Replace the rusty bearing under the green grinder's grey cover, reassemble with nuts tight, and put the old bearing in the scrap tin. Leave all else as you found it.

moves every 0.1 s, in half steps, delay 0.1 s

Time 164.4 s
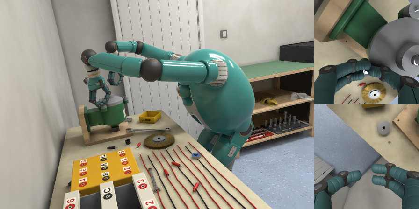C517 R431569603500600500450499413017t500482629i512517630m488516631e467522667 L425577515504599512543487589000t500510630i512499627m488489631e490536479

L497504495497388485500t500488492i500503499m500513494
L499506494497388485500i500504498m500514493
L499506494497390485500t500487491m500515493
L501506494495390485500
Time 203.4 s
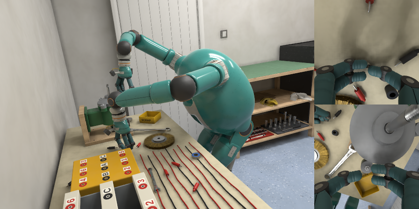C517 R451572539487599496433494574015t500483629i512516630m488515630e464504615 L451622477500600500434500575001t500511631i512493631m488492629e517550445

hold
hold
L500502500t500496496
hold
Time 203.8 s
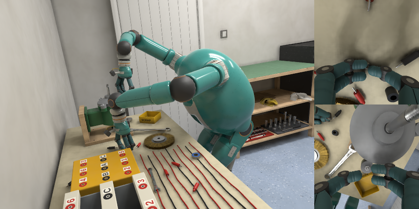C517 R451572539487599496433494574015t500483629i512516630m488515630e464504615 L451623478500600499434500575001t500511630i512493631m488492629e517551445

R500500500500504500500 Lt500497497i500502499
R500502502498518500500t500502499i500498499m500498499 Lt500499499i500501500
R501506504496532499500t500499500i500500501m500499500 Lt500501500i500499500m500499500
R502512502494540499500t500503499i500498499m500497499 Lt500502500i500498500m500498500
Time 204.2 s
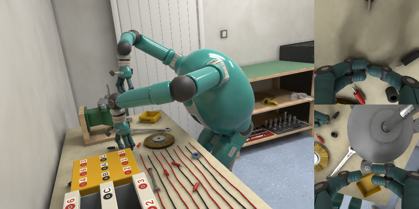C517 R451572539487599496440495580014t500484629i512515630m488515630e464504615 L451623477500600500434500575002t500511630i512493631m488492629e517551445

R502514500494542499500t500506497i500495498m500495498 Lt500504500i500496500m500496500
R500516498494540499500t500508496i500494497m500494497 Lt500505500i500495500m500495500
R500514498496538499500t500502501i500497501m500497501 Lt500505500i500492500m500494501
R500510498498524500500t500501503i500497502m500497502 Li500494500m500495501
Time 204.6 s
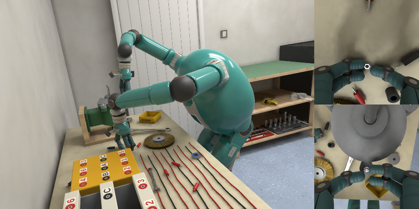C517 R451575540487599496467499594004t500490626i512511628m488510628e465504615 L451623478500600500434500575010t500516630i512489631m488489629e517551445

Rt500501503i500498502
Rt500502502i500497501m500496501 Lm500498501
Rt500503501i500496501m500495500
Rt500503501i500501501 Lm500499501
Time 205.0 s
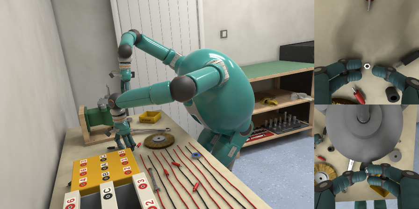C517 R452576539487599496474500596000t500492628i512509630m488507631e465503614 L451623478500600499434500575017t500518630i512484631m488484630e517551445

Rt500498501i500500501m500499500
Rt500502498i500496498m500498498
Rt500506495i500492496m500495496
Rt500510493i500490494m500492494
Ri500490495 L500498500
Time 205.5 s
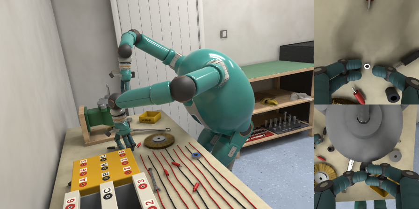C517 R452576539487599496474500596000t500492628i512509630m488504629e465503614 L451623478500600499434500575017t500518630i512484631m488484631e517551445

Rt500511494 L500492500
Ri500489495m500495498 L500486500
L500484500
Rt500511493i500488494 L500478500
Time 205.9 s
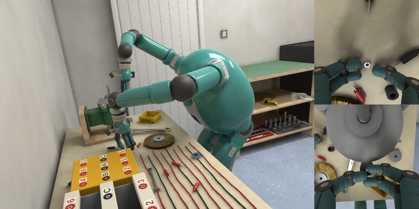C517 R452575539487599496474500596000t500493628i512509630m488500628e465503614 L451621478500600500434500575017t500518630i512484631m488484631e518550445

L511442496
L524402495
L535382491e536442485
R500504502500492498500e502498500 L543384490e542442486
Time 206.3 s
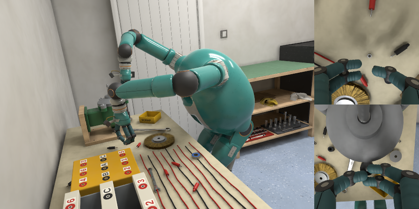C517 R452575539487599496474500596000t500493628i512509631m488500628e465503614 L455606477500600500434500575017t500518630i512484631m488484631e523542443

R499504504506454499500e495506503 L545386489
R497504505512412502500 L545384489
R495504505514390503500 L545384489
R495504505514386503500e484522509 L543394490
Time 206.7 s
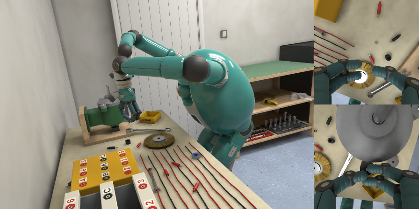C517 R452575540487599496436495577000t500493629i512510631m488500628e463506615 L465580475499600500434500575017t500518630i512484631m488484631e532532441

R493504503514386503500 L526436493
R492504498514388503500 L507480497
R497502495514386503500t500508495i500489494m500493496e488520498
R499502494514384503500i500490495 L500502498
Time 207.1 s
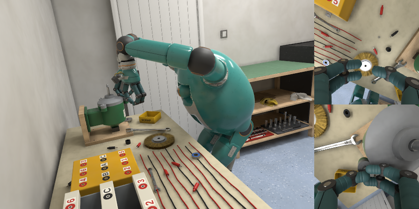C517 R450576541487599496402488515000t500497627i512506629m488501628e460510617 L469569474500600500434500575017t500518630i512483631m488484631e534529441

R501500494516386503500
R503502495516386503500e489522496
R503502495516384503500
R505502495516386501500e491520496
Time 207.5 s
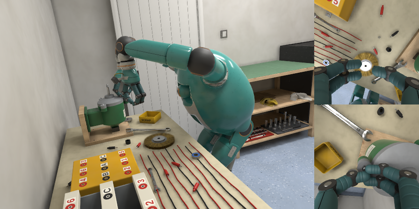C517 R448575540487599496431488429000t500498627i512506630m488501628e457515616 L469569474500600500434500575017t500518630i512483631m488484631e534529441

R505504495516386501500
R505504497514386503500e493516494
R502504498514386503500i500490495m500492496
R500504498516386503500e495514495
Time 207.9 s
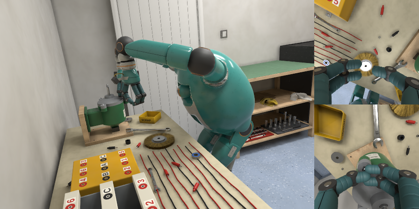C517 R449575539488599496496495400000t500498627i512505630m488501628e456518615 L469569473500600500434500575017t500518630i512483631m488484631e534529441

R498502498515386505500t500506496i500493496m500494497
R499502496513388505500t500506497i500494497m500495498
R499504496514388503500t500505497e495514497
R499504496514386503500i500495497
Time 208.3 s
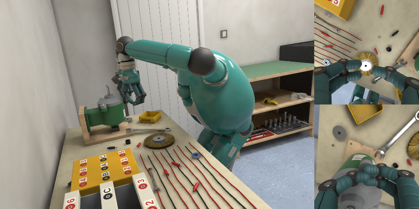C517 R449575538488599496571506430000t500498627i512503629m488501628e455521614 L469569474500600500434500575017t500518630i512483631m488484631e534529441

R501504496514386503500t500505497i500495497m500496498
R501504494513388505500e495514493
R503504496513388505500
R503504496514386503500i500494497e496510497
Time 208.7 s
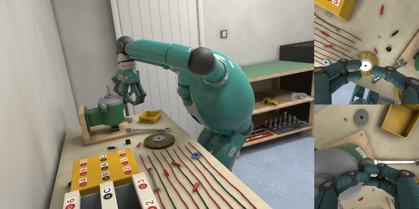C517 R450575538487599496598513515000t500497627i512504630m488502629e454525614 L469569474500600500434500575017t500518630i512483631m488484631e534529441

R505504497514386503500m500495497
R505504497514386503500
R506504499514386503500e496512499
R506504499514394503500m500495498
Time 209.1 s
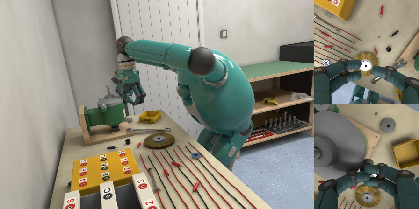C517 R451575539488599496554510584000t500498627i512504630m488502628e453527614 L469569474500600500434500575017t500518630i512483631m488484631e534529441

R504504499510432502500t500501499i500498498m500499500
R505504497504472501500t500493501i500505500m500507501
Rt500488503i500510501m500512502
Rt500488503i500511501m500512502
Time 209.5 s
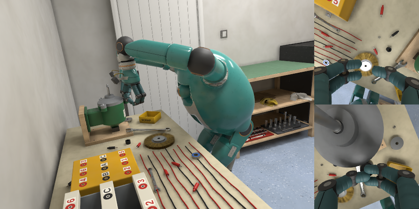C517 R451576539487599496517506598000t500495627i512505629m488504629e452528614 L469569474500600500434500575017t500518630i512483631m488484631e534529441

Rt500489503i500511501
Rt500496501i500510502
Ri500509502m500501500
hold
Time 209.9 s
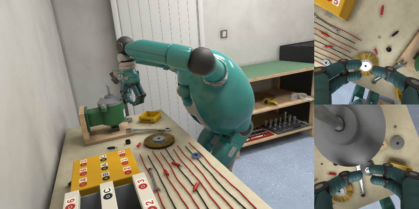C517 R451576538487599496517506598013t500484630i512513629m488514631e452528614 L469569474500600500434500575017t500518630i512483631m488484631e534529441

Ri500500501
Ri500497500
Ri500496500
hold
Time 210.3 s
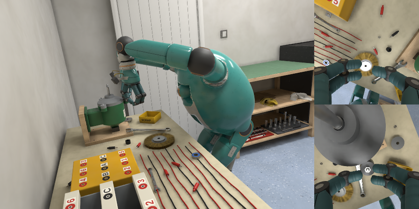C517 R451576539487599497516506599015t500484630i512518631m488514631e452528614 L469569474500600500434500575017t500518630i512483631m488484631e534529441

hold
hold
hold
R498498500494548499500
R496496497488596498500e504488501
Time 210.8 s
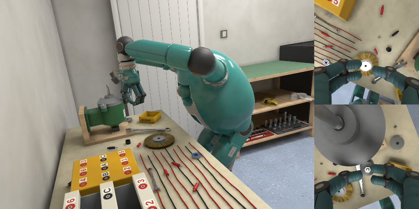C517 R451576539487599497520506598013t500484630i512515631m488514631e452528614 L469569474500600500434500575017t500518630i512483631m488484631e534529441

R496496497484614497500
R496496497484616497500e506482499
R495498497487616495500
R494500499487616495500
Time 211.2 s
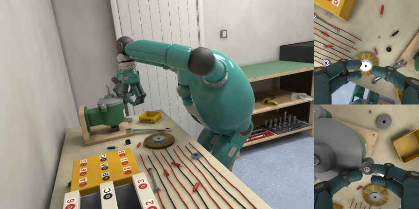C517 R450575538488599496591513539013t500484630i512515631m488514631e454525614 L469569474500600500434500575017t500518630i512483631m488484631e534529441

R494500501484616497500e505484505
R494500501486616497500
R495500503486616497500
R497502504486616497500e505486505
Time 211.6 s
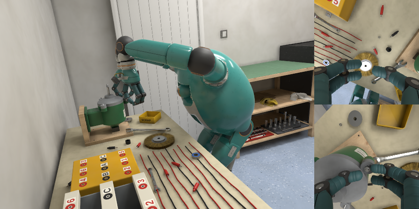C517 R449575538487599497588510454013t500484630i512515631m488514631e454522614 L469569474500600500434500575017t500518630i512483631m488484631e534529441

R497500505484616497500
R497500505484616497500
R497500505486616497500e507484506
R499500506486616497500
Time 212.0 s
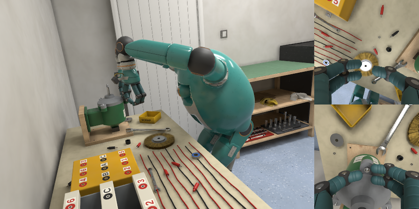C517 R448575539487599496522499402013t500484630i512515631m488514631e456519615 L469569474500600500434500575017t500518630i512483631m488484631e534529441

R501500506484616497500e509478504
R501500506484616497500
R503502505485616495500
R505504503485616495500e508484502
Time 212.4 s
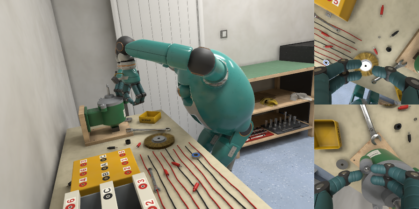C517 R449575540487599496449490415013t500484630i512515631m488514630e457516616 L469569474500600500434500575017t500518630i512483631m488484631e534529441

R505504503486616497500
R505504503486616497500e513478499
R506504501486616497500
R504504501486608497500t500504500i500496500m500496500
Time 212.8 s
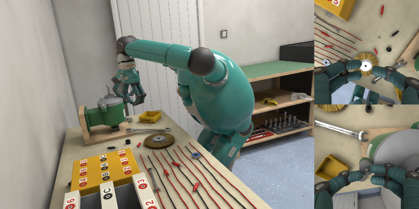C517 R450576541487599496402487485013t500484630i512514631m488514631e459512617 L469569474500600500434500575017t500518630i512483631m488484631e534529441

R502504500490568498500i500495500m500495500
R500504500496526499500t500504500m500495500
Rt500504500i500495500m500495500
Ri500500499m500495500
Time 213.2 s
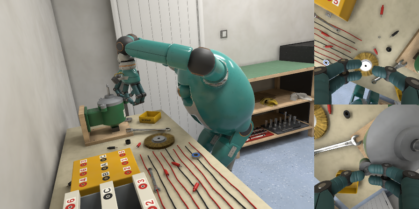C517 R451576541487599496405489528005t500488629i512511631m488510631e460510617 L469569474500600500434500575017t500518630i512483631m488484631e534529441

Rt500500501i500501500m500495500
R500504500t500502498i500496498m500498498
Rt500506495i500492496m500496496
R498504500502490498500t500510492i500489494m500493494e500498498
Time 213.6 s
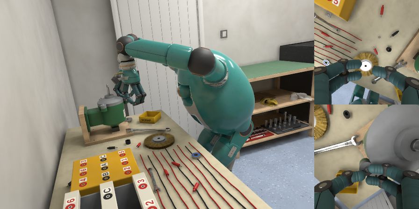C517 R451576541487599496405489528001t500489629i512511630m488505629e460510617 L469569474500600500434500575017t500518630i512483631m488484631e534529441

R498502500506452499500m500494496
R496502501512412502500t500512493i500488494m500495498
R494502501514394503500e489520504
R494504499514390501500i500486493m500497499
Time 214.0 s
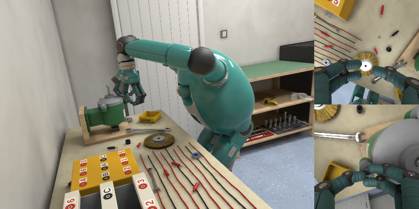C517 R450576541487599496404486475000t500491629i512512631m488500627e459512617 L469569474500600500434500575017t500518630i512483631m488484631e534529441

R493504496516388501500
R493504494516388503500e491520496
R495504495514388503500e493516496
R497504493514388503500
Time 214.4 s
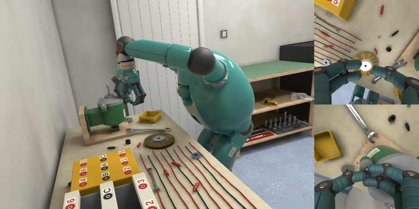C517 R449576540487599496445490417000t500491629i512512631m488500627e457515617 L469569474500600500434500575017t500518630i512483631m488484631e534529441

R497504493516388503500
R499504494516390503500e493516493
R501504494514388503500
R501504494514388503500e495512493
